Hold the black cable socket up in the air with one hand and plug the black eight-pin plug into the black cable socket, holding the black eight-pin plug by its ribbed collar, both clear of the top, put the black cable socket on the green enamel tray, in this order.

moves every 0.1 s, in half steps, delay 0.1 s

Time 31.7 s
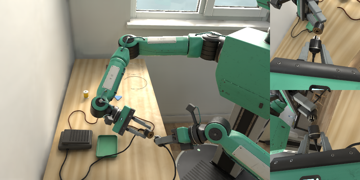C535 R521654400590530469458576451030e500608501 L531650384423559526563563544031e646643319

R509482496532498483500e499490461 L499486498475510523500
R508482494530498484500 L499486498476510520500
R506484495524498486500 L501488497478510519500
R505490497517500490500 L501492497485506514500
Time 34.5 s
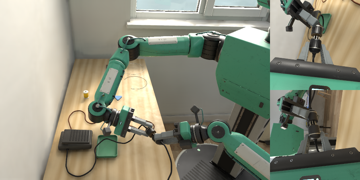C535 R523649398595522478473593476030e500606492 L529648384413546519550584520031e648644319

hold
hold
hold
L500498504
L497498508
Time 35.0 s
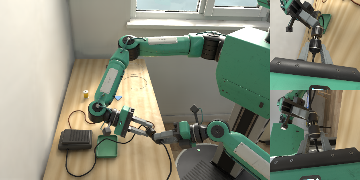C535 R523649398595522478473593476030e500606492 L528648385413546519550584520031e647644320

L496500511
L494500516
L492500520
L489498523
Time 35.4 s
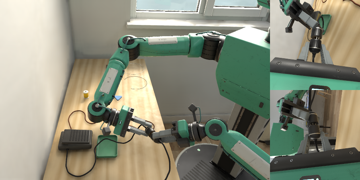C535 R522649399595522479473593476030e500606492 L527648386413547518550584520031e646645321

L490500525
L489500528
L491500527
L491500527
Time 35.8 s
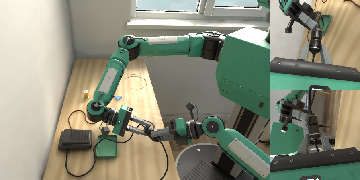C535 R521650400595522479473593476031e500606493 L525648388413547516550584520031e643646323

hold
hold
hold
hold
R511494495 L502496508501502502500
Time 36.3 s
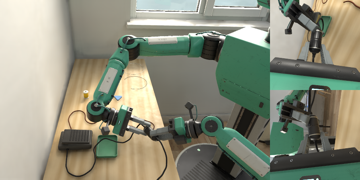C535 R521650400595522479473593476030e500606493 L525649389413547517550584520031e642646323

R506496499500500500500 L504496500500500500500
R503496501 L506496495
R503498501 L507498492
hold
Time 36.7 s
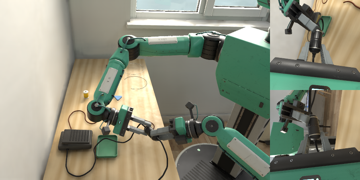C535 R522649399595522479473593476030e500606493 L525648389413547517550584521031e642646323

hold
hold
L502498499
L499498503500498500525
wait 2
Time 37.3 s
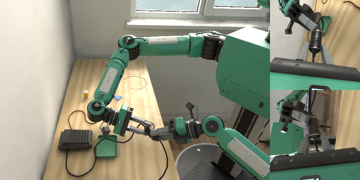C535 R522649400595522479473593476030e500606493 L525648389413547517550584521045e642646323

hold
L506496499
L522484496502498499500
R503498501 L542470491507494497500
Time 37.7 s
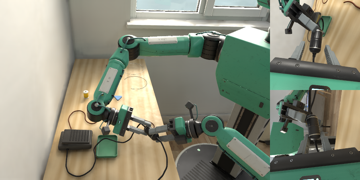C535 R521649400595522479473593476030e500606493 L525648389413547516550584521056e642646323

R496500502498502505500 L552460488516490492500
R487504504495504513500 L551456491523484487500
R475508508493508523500 L543456493526482485500e501486488
R468512511491510528500e499478525 L535462494526482485500
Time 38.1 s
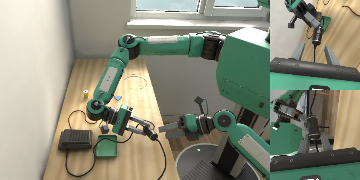C535 R520650400594526478469592475030e500605494 L535641387415550515552579533056e646645321

R463512511490512531500 L528466493526482485500
R461512512490510534500 L525464497526482485500
R460514513490512536500 L522468496528480484500
R460514513490512536500 L521470497529480486500
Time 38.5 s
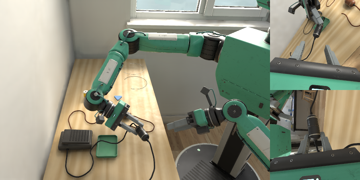C535 R512653402584544469448581473030e500600501 L541634386419556515554564554056e645642319

R461514512490512534500 L517472499527482487500
R460516510490510534500 L517472499526482485500
R460518510490512536500 L514472498526482485500
R461520512490512534500 L513474498524482486500
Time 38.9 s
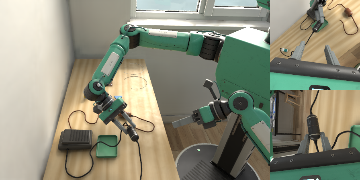C535 R503657405568561458427563473030e501597510 L545628386423562515551546573056e642641320

R461520512488512535500e506486531 L511474499524482486500
R460524513490512536500e506488526 L509476500525484488500
R459528511490512536500 L509482500520486491500
R460534510490512534500 L506488499514490493500
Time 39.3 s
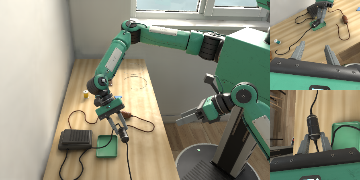C535 R494662407547572449412540476030e502595517 L546623385427566518545526585056e638640321

R460536510490512534500 L504490500
R461540512490510534500
R465538510490510531500 L503498501500500500500
R471536509492510526500
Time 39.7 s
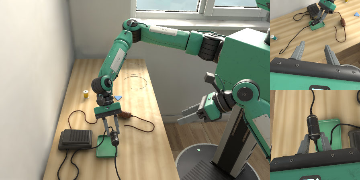C535 R485670410523577440403516482030e504596524 L547621385429568519542519589056e637640322

R479528508494506520500
R487518504495504513500
R496508502497502508500
hold
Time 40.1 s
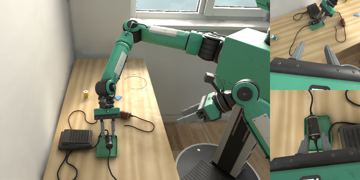C535 R480677411509577436401500487030e505597526 L547621386429568519542519589056e637640322

hold
R502496499
hold
R502500499
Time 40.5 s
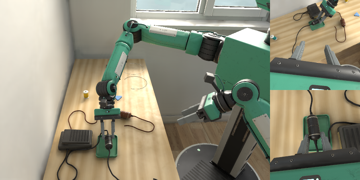C535 R480677411507576436401499487030e505597526 L547621385429568519542519589056e637640322

R503512496
R501522493
R501524493
R500520496
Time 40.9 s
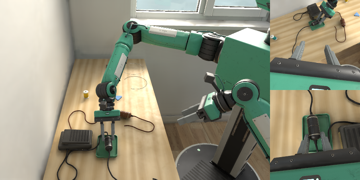C535 R480680410508576436401499487030e504599525 L547621386429568519542519589056e637640322

R502512499
R503504501500500500513
hold
hold
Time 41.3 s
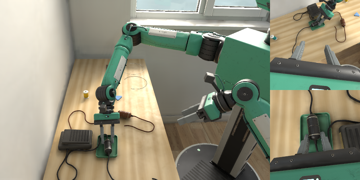C535 R479683410507576436401498487030e504600523 L547621386429568519542519589056e637640322

hold
hold
hold
hold
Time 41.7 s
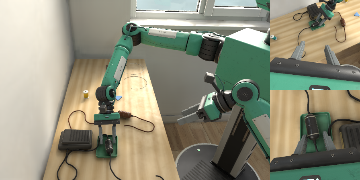C535 R479683410508576436401499487043e504600523 L547621385429568519542519589056e637640322

hold
R502480504
R501460506e503480510
R501434511e507468519
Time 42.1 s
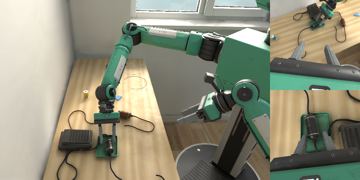C535 R479681410508576436401499487043e504600524 L547621385429568519542519589056e637640322

R501418517
R499412525
R497408530
R499426529
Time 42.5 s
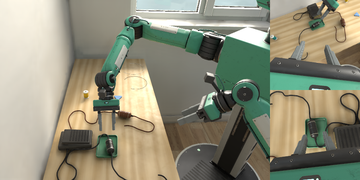C535 R479664415507576436401499487043e506594531 L547621385429568519542519589056e637640322

R500448522
R501470511
hold
L504498498
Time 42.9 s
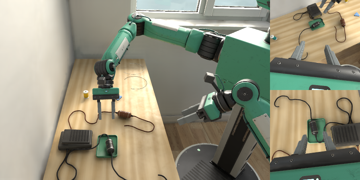C535 R478655419508576436401499487043e509591537 L547621386429568519542519589056e637640322

hold
hold
hold
hold
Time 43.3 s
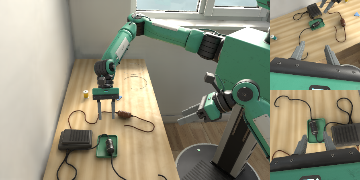C535 R478655419508576436401499487043e509591537 L547621385429568519542519589056e638640322

hold
hold
hold
hold
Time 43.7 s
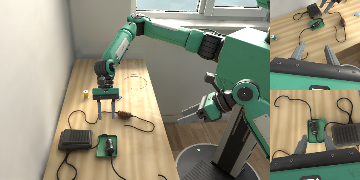C535 R478655419508576436401499487043e509591537 L547621385429568519542519589056e637640322

done
